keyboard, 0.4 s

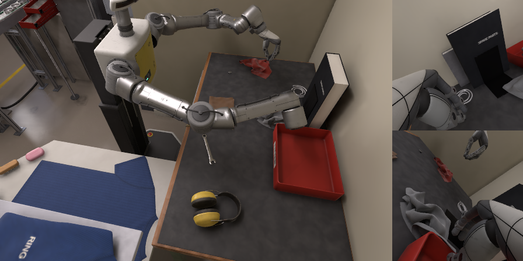R 430 808 689, 30 95 12, 23 -20 95, 32, tips 15 27 134, 25 75 135, 6 75 135, -11 75 131. L 381 697 1038, 7 98 -19, -97 10 20, 0, tips 18 -46 134, 26 -56 136, 7 -55 135, -11 -56 132. Base. Camera 1820, -1 78 62, 100 1 0

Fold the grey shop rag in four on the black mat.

R> d1 f12 w1 x1 index 0 1 0 middle 0 -1 0 ring 0 -2 0
